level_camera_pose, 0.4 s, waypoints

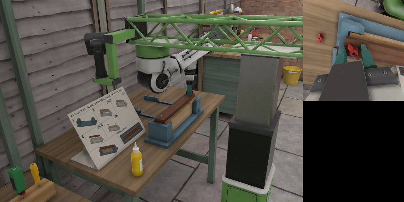R 218 642 1620, 0 100 0, -12 0 -99, 42. Base. Camera 800, -2 39 92, 100 4 0
R554661655500600500488500401042 B500500500

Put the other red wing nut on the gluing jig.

R554658655500600500488500401046
